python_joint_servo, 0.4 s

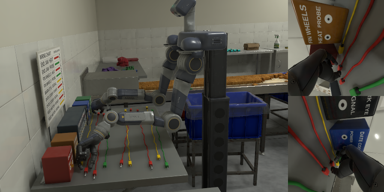R joints 4 25 -9 72 -40 -61 -2, 599 -328 21, 1 -71 -71, 100 1 0, 11, tips 15 28 124, 15 65 125, 6 43 74, -10 40 66, -21 39 60. L joints 14 25 -3 71 -34 -51 -15, 591 430 21, -1 71 -70, -100 -2 0, 11, tips 15 -28 124, 15 -65 125, 6 -44 74, -10 -40 66, -22 -39 60. Torso joints 646. Base. Camera 406 1492 589, -7 -97 -25, -100 8 -5
right.servo_j([0.066, 0.431, -0.155, 1.261, -0.705, -1.057, -0.033])
right.gripper.move(0.011)
right.move_thumb(0.015, 0.028, 0.124)
right.move_index(0.015, 0.065, 0.125)
right.move_middle(0.006, 0.043, 0.074)
right.move_ring(-0.010, 0.040, 0.066)
right.move_little(-0.021, 0.039, 0.060)
left.servo_j([0.240, 0.441, -0.055, 1.241, -0.601, -0.895, -0.254])
left.gripper.move(0.011)
left.move_thumb(0.015, -0.028, 0.124)
left.move_index(0.015, -0.065, 0.125)
left.move_middle(0.006, -0.044, 0.074)
left.move_ring(-0.010, -0.040, 0.066)
left.move_little(-0.022, -0.039, 0.060)
torso.move(0.646)
base.move(0.000, 0.000, 0.000)

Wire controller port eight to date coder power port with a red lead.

right.servo_j([0.066, 0.427, -0.156, 1.247, -0.712, -1.044, -0.019])
right.move_thumb(0.015, 0.029, 0.124)
right.move_little(-0.021, 0.039, 0.059)
left.servo_j([0.241, 0.438, -0.055, 1.225, -0.606, -0.880, -0.242])
left.move_thumb(0.015, -0.029, 0.124)
left.move_index(0.015, -0.065, 0.126)
left.move_middle(0.006, -0.043, 0.074)
left.move_ring(-0.010, -0.041, 0.066)
left.move_little(-0.021, -0.039, 0.060)
